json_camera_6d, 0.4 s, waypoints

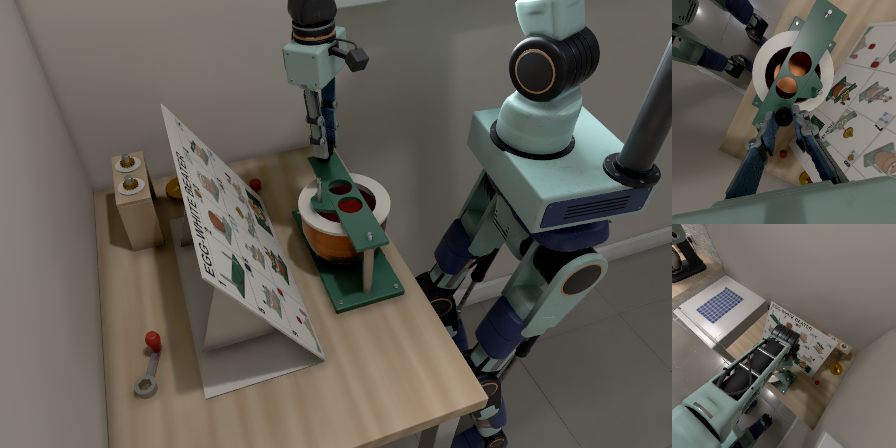R -19 -142 924, 7 74 66, -43 62 -65, 25. Base. Camera 758, 0 -72 -69
{"arm": {"position": [-0.019, -0.142, 0.924], "rotation": [0.900, 0.240, -0.365, -0.431, 0.623, -0.653], "gripper": 0.025}, "base": [0.000, 0.000, 0.000]}

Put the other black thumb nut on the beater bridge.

{"arm": {"position": [0.034, -0.079, 0.873], "rotation": [0.899, 0.233, -0.371, -0.431, 0.621, -0.655], "gripper": 0.000}, "base": [0.000, 0.000, 0.000]}
